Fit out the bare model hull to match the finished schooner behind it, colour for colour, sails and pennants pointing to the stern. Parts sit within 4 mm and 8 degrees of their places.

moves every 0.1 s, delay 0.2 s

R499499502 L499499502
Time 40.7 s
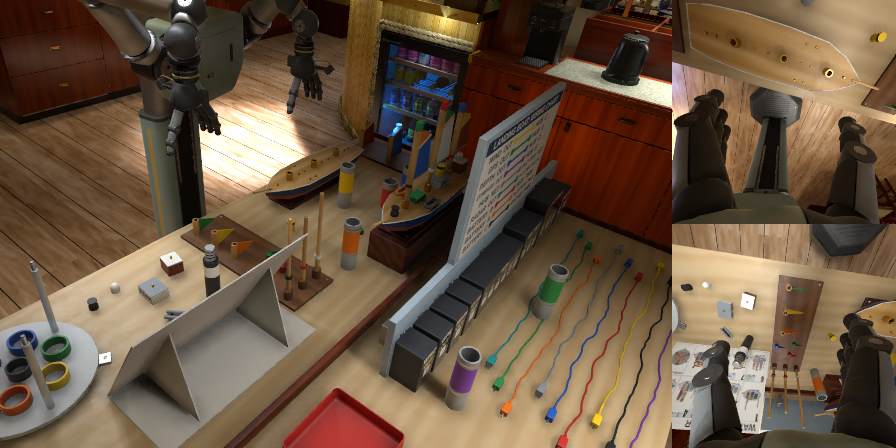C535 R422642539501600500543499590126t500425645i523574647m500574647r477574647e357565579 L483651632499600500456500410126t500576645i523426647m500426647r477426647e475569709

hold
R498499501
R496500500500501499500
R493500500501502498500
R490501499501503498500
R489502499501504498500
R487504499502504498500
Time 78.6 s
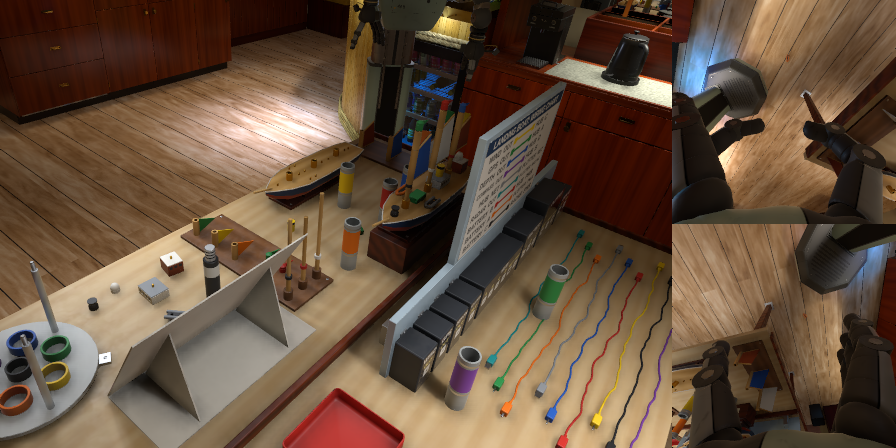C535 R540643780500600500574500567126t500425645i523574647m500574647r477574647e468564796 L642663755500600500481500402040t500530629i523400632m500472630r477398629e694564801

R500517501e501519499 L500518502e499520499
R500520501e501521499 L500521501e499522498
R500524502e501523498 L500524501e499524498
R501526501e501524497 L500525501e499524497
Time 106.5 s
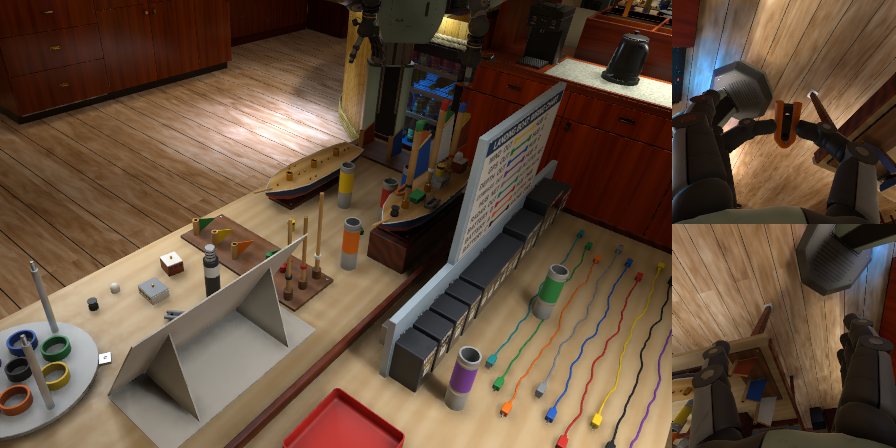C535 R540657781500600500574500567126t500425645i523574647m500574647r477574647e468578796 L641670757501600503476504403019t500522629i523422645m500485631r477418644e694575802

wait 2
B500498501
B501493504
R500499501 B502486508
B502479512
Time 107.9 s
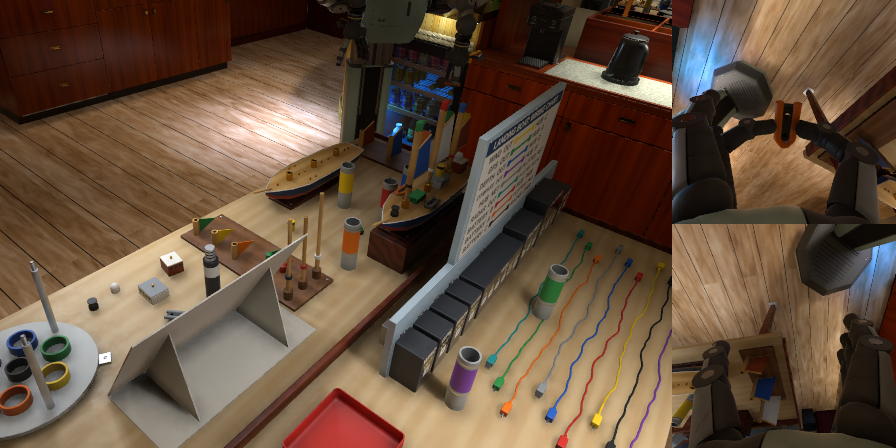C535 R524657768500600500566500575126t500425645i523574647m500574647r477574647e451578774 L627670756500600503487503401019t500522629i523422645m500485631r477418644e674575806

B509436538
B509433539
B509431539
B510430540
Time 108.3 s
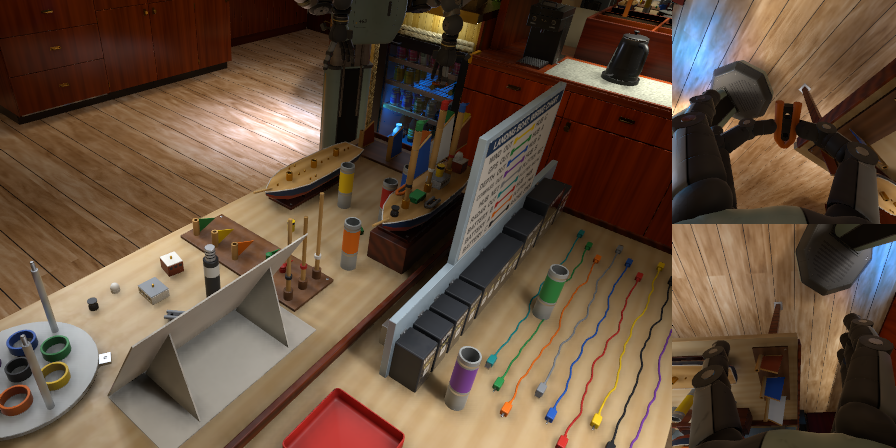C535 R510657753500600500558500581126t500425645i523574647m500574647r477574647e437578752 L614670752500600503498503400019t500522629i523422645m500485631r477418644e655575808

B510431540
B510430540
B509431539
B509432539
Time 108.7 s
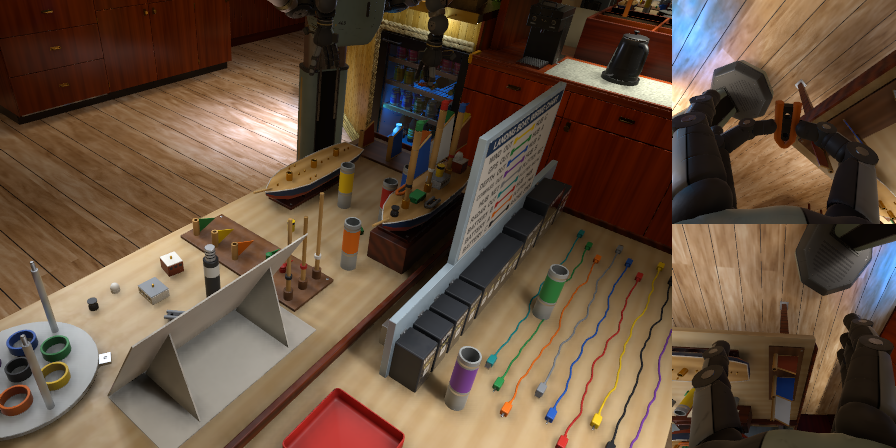C535 R496657735500600500548500588126t500425645i523574647m500574647r477574647e423578725 L599670747500600503510503401019t500522629i523422645m500485631r477418644e633575807

B509435538
B509438536
B508440534
B507445532
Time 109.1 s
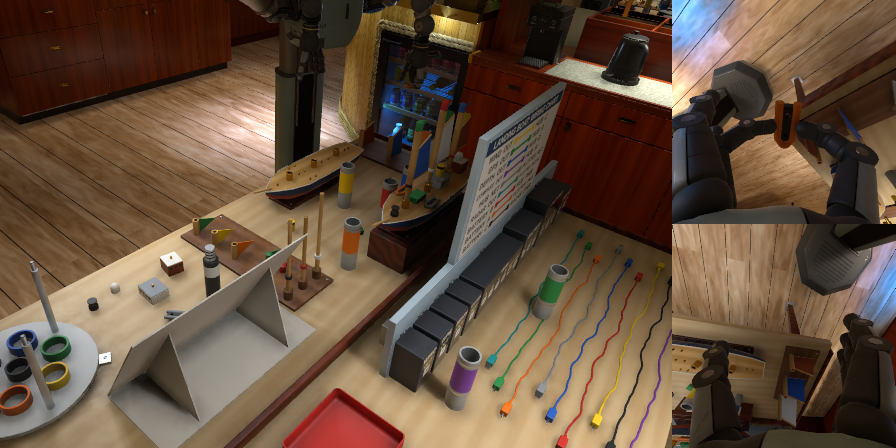C535 R485657719500600500538500592126t500425645i523574647m500574647r477574647e414578698 L587670741499600504521504402019t500522629i523422645m500485631r477418644e612575804

B507449529
B506454526
B505460523
B504465520
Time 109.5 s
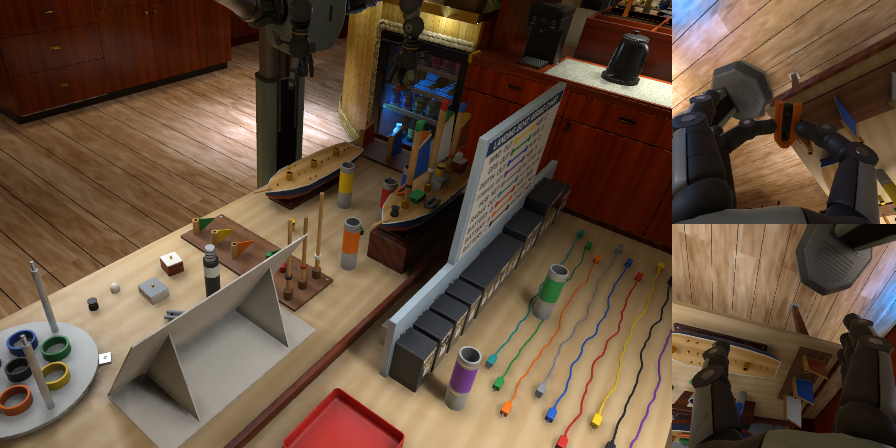C535 R477657701500600500529499596126t500425645i523574647m500574647r477574647e408578675 L576670734499600503530504405019t500522629i523422645m500485631r477418644e595575800

B503472516
B502478513
B502485509
B501491505
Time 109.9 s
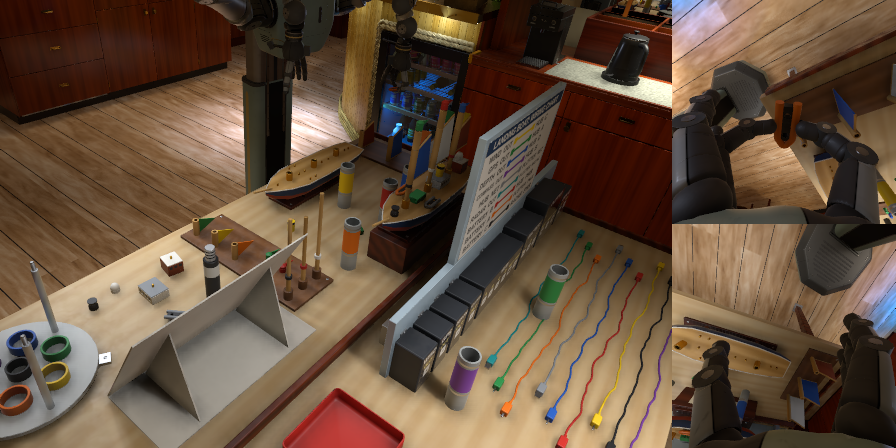C535 R472657689500600500522499598126t500425645i523574647m500574647r477574647e406578660 L568670729499600503537504407019t500522629i523422645m500485631r477418644e585575796

B500496502
B500494502
B502487504
B502478506
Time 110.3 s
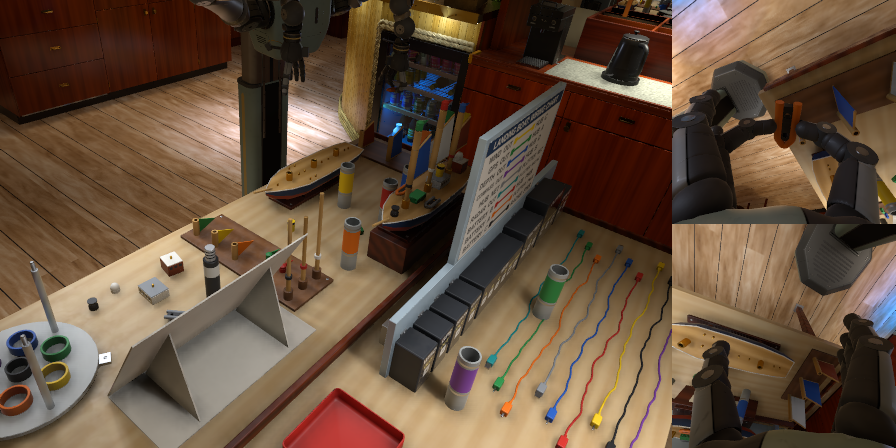C535 R471657686500600500520500598126t500425645i523574647m500574647r477574647e405578655 L567670727499600503539504408019t500522629i523422645m500485631r477418644e582575795

B503469508
B504462511
B505456513
B505450514
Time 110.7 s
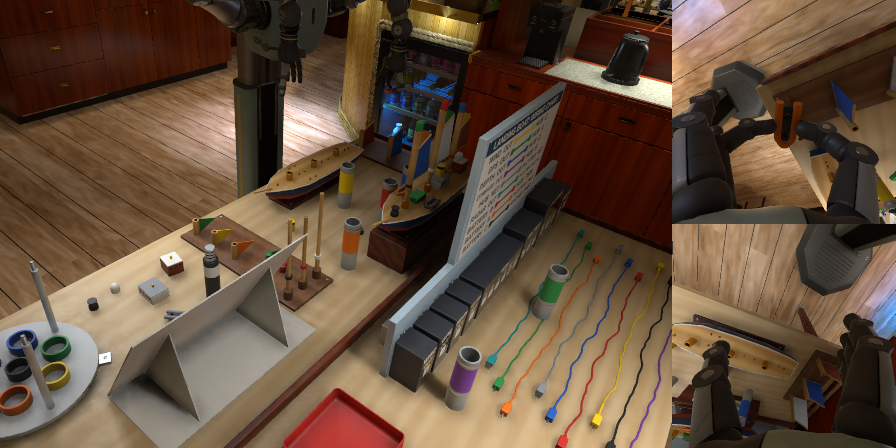C535 R469656682500600500518500598126t500425645i523574647m500574647r477574647e402578648 L564670725498600503540503408019t500522629i523422645m500485631r477418644e576575790

B505445516
B506441517
B507436518
B507434518
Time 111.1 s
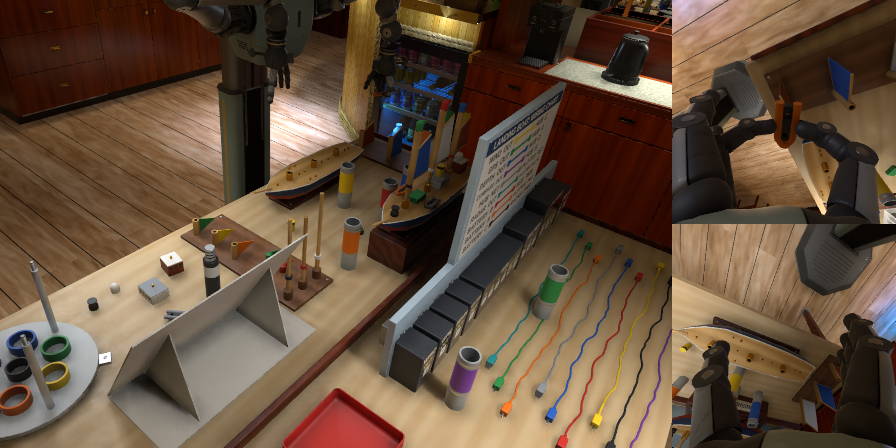C535 R459657663500600500514500599126t500425645i523574647m500574647r477574647e395578629 L552670711498600503544503410019t500522629i523422645m500485631r477418644e562575779

B507432519
B507432520
B507432520
B507434519
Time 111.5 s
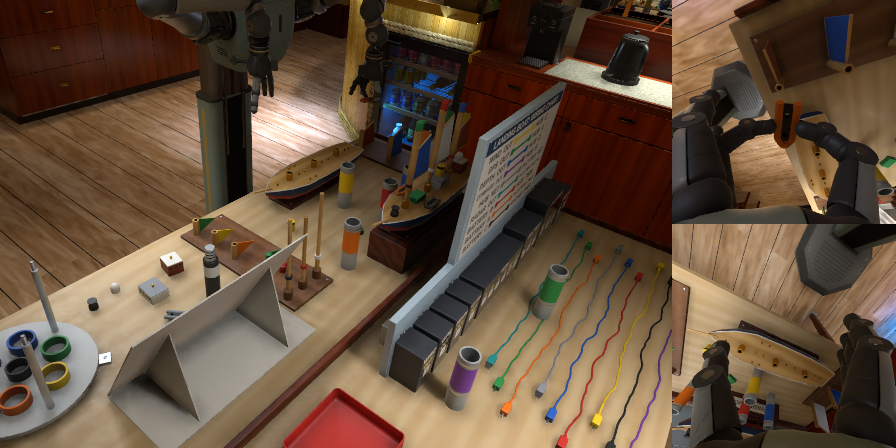C535 R448657641500600500508500600126t500425645i523574647m500574647r477574647e386578603 L538670693498600503549503413019t500522629i523422645m500485631r477418644e545575762

B507436518
B506440517
B506443516
B505449515
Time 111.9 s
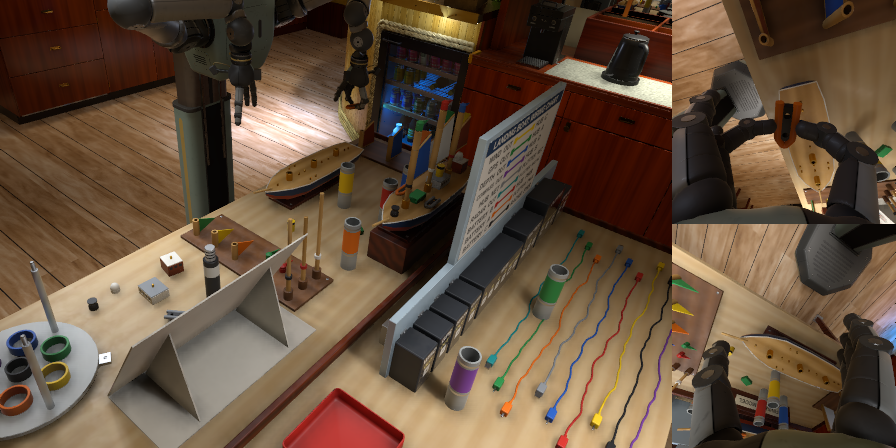C535 R439657618500600500502500600126t500425645i523574647m500574647r477574647e379578576 L525670675498600503554504416019t500522629i523422645m500485631r477418644e528575745

B505455513
B504461511
B503468509
B502477507
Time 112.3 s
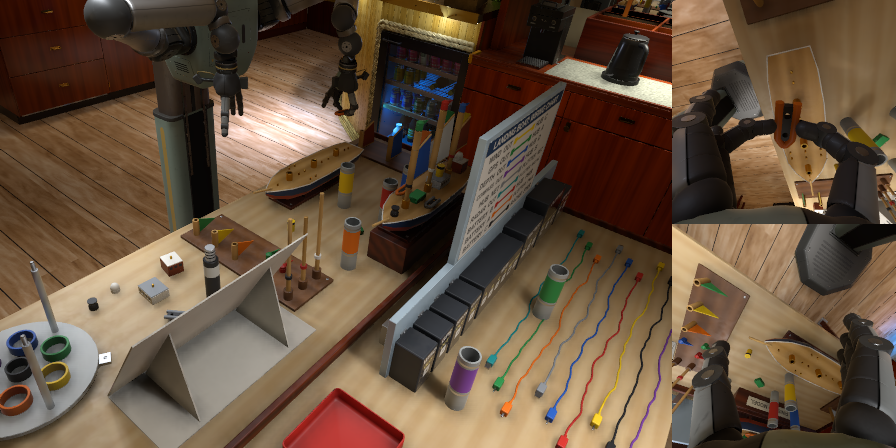C535 R432657599500600501498499600126t500425645i523574647m500574647r477574647e374578555 L516670661498600503558504419019t500522629i523422645m500485631r477418644e516575730

B501484504
B501492502
hold
hold
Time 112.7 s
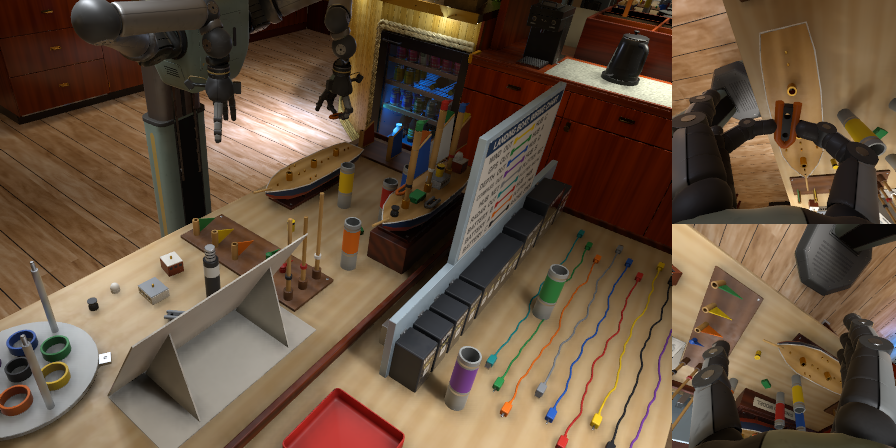C535 R429657590500600501496499600126t500425645i523574647m500574647r477574647e373578545 L512670654498600503560504420019t500522629i523422645m500485631r477418644e510575723

hold
hold
hold
L489506493500498500500
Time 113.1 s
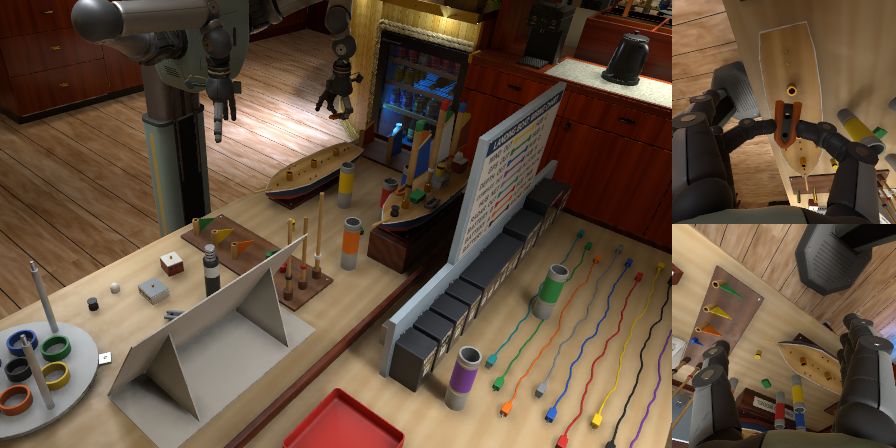C535 R430657590500600500496500600126t500425645i523574647m500574647r477574647e372578544 L512670654498600503560503420019t500522629i523422645m500485631r477418644e510575723

L480513485500496500500
L472518478500495500500
L468520475499494500500
L466522473499493499500
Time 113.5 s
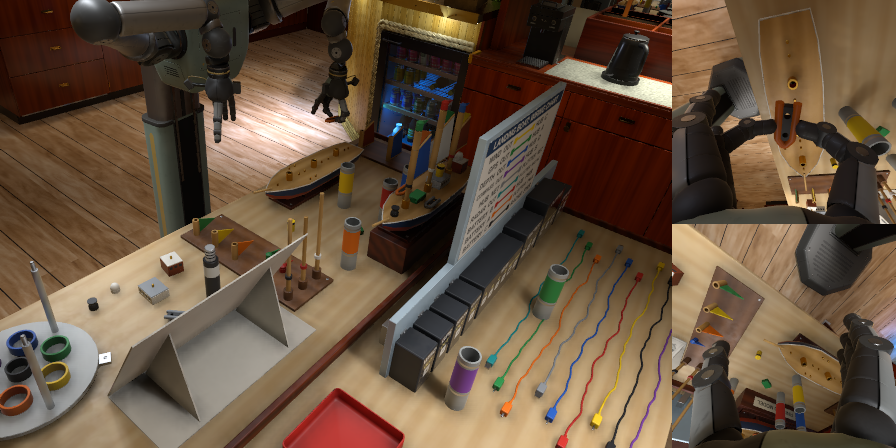C535 R429657590500600500496500600126t500425645i523574647m500574647r477574647e372578544 L508673650498600503562504422019t500522629i523422645m500485631r477418644e511576719

L465523473499493499500
L464522473499493500500e493513461
L465522474499493500500
L468524475499493500500
